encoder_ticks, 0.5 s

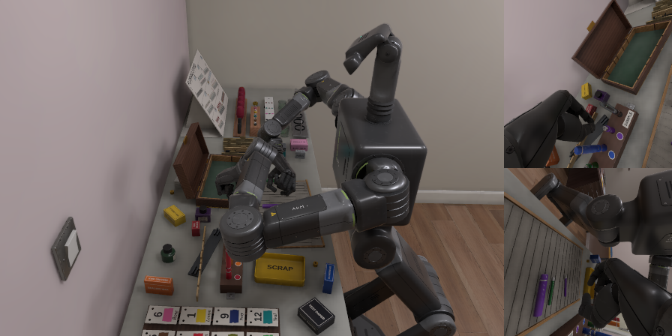R joints 37 78 -64 130 120 -53 -133, 238 -166 94, 33 56 -76, -83 55 5, 6, tips 18 31 106, 18 63 108, 6 43 74, -10 40 66, -22 39 59. L joints 80 15 -87 116 45 -86 70, 384 -62 153, 1 7 -100, -87 49 3, 0, tips 15 -41 124, 17 -52 126, 7 -44 67, -10 -41 59, -21 -41 54. Torso joints 313. Base. Camera 310 999 980, 1 -83 -56, -100 -2 2
2474,2939,1323,3525,3417,1440,534,6,18,31,106,18,63,108,6,43,74,-10,40,66,-22,39,59,2957,2221,1059,3373,2561,1067,2840,0,15,-41,124,17,-52,126,7,-44,67,-10,-41,59,-21,-41,54,313,0,0,2048

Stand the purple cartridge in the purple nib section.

2475,2942,1324,3533,3413,1448,552,6,18,32,106,18,62,108,6,43,74,-10,40,65,-22,39,59,2950,2223,1050,3372,2550,1076,2845,0,15,-44,123,18,-48,125,7,-44,67,-10,-41,59,-21,-41,54,313,0,0,2048
